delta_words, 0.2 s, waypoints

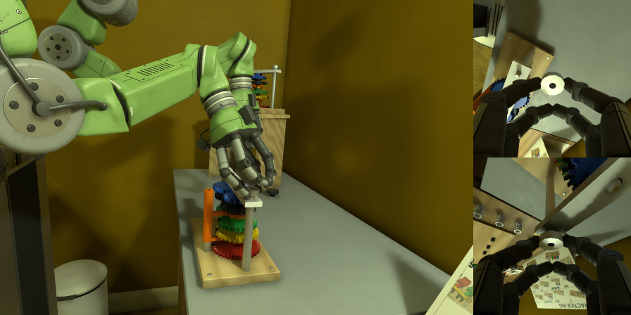R 48 142 470, 47 82 -32, 57 0 82, 22, tips 19 -20 146, 18 19 146, -18 6 142, -18 -6 142. L 26 115 736, 11 99 -11, 75 -1 66, 23, tips 19 19 146, 18 -19 146, -18 -5 142, -18 7 142. Base. Camera 335, 1 20 98, 100 -5 0

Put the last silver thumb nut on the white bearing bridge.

R right 1 tipaway 0 close 15t500515494i500485495m500496499r500504499 L left 25 down 5 near 33 tipnear 1 cw 1 close 15t500486495i500519493m500506498r500494497 B500500500
